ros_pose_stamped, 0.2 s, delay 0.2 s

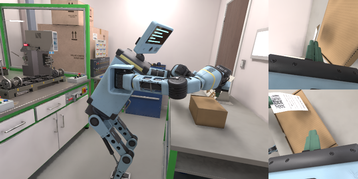R 677 -106 205, 21 58 -79, 93 -36 -1, 0. L 618 36 225, 87 -1 -50, -50 0 -87, 0. Base. Camera 276 -1197 485, -14 95 -26, 98 16 6
right_pose: {position: {x: 0.6770, y: -0.1063, z: 0.2045}, orientation: {x: -0.779, y: -0.536, z: -0.266, w: 0.187}}
right_gripper: {position: 0.0000}
left_pose: {position: {x: 0.6180, y: 0.0360, z: 0.2253}, orientation: {x: -0.609, y: 0.616, z: -0.356, w: 0.350}}
left_gripper: {position: 0.0000}
base: {forward: 0.0000, left: 0.0000, turn_left: 0.000}

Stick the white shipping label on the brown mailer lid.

right_pose: {position: {x: 0.7034, y: -0.0919, z: 0.2000}, orientation: {x: -0.780, y: -0.535, z: -0.267, w: 0.186}}
left_pose: {position: {x: 0.6191, y: -0.0168, z: 0.2234}, orientation: {x: -0.610, y: 0.616, z: -0.356, w: 0.349}}
base: {forward: 0.0001, left: 0.0000, turn_left: 0.000}
